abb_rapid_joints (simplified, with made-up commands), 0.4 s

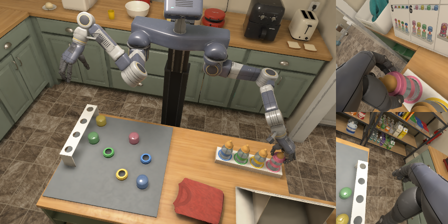R joints -8 108 46 96 -77 -115 -57, 400 -413 405, 0 0 -100, 91 -42 0, 96, tips 15 -12 123, 21 106 124, 4 106 125, -13 107 122, -28 104 102. L joints 84 84 -88 81 50 -75 67, 452 607 123, 0 0 -100, -41 -91 0, 50, tips 15 -15 124, 24 -78 125, 6 -81 125, -10 -40 64, -21 -39 57. Torso joints 613. Base. Camera 1198 104 1113, -68 -7 -73, -17 98 7
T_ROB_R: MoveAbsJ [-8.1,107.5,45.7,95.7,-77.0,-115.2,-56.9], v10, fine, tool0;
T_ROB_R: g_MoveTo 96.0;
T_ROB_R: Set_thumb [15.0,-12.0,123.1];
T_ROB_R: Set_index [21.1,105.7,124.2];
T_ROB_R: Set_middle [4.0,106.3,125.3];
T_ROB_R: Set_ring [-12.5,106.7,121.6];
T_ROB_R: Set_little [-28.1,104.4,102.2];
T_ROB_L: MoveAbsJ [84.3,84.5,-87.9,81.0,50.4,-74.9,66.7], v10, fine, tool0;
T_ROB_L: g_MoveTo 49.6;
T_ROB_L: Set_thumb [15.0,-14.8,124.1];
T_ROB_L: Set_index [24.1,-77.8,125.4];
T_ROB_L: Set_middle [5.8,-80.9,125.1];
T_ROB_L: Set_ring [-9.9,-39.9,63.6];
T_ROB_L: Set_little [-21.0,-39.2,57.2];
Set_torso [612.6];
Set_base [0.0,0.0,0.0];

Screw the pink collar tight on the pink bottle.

T_ROB_R: MoveAbsJ [-8.3,107.5,45.6,95.7,-77.1,-115.2,-56.8], v10, fine, tool0;
T_ROB_L: MoveAbsJ [84.3,83.3,-88.5,80.7,49.5,-74.2,66.9], v20, fine, tool0;
T_ROB_L: g_MoveTo 33.8;
T_ROB_L: Set_thumb [19.1,-55.0,111.1];
T_ROB_L: Set_index [21.9,-56.7,120.3];
T_ROB_L: Set_middle [5.9,-58.8,119.0];
T_ROB_L: Set_ring [-9.8,-39.8,58.9];
T_ROB_L: Set_little [-20.7,-39.2,53.8];
Set_base [0.0,-0.1,0.0];
